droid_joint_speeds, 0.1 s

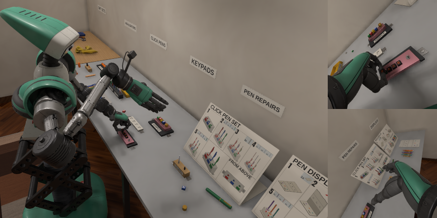R joints 54 87 -13 137 -113 85 -48, 477 -291 408, 66 46 -59, 43 -88 -20, 96, tips 15 -12 123, 21 106 124, 4 106 125, -13 107 122, -28 104 102. L joints 31 17 -67 122 -9 -109 77, 368 -10 29, -1 0 -100, -97 -24 1, 3, tips 18 -33 106, 19 -58 108, 6 -45 63, -10 -43 56, -22 -42 51. Torso joints 245. Base. Camera 223 -1138 919, 27 79 -54, 95 -29 6

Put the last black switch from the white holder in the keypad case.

[0.00, 0.00, 0.00, 0.00, 0.00, 0.01, 0.00, 0.00, 0.000, 0.000, 0.000, 0.000, 0.000, 0.000, 0.000, 0.000, 0.000, 0.000, 0.000, 0.000, 0.000, 0.000, 0.000, -0.03, 0.03, -0.01, -0.03, -0.01, 0.06, 0.02, 1.00, 0.000, 0.000, 0.000, 0.000, 0.000, 0.000, 0.000, 0.000, 0.000, 0.000, 0.000, 0.000, 0.000, 0.000, 0.000, 0.000, 0.000, 0.000, 0.00]
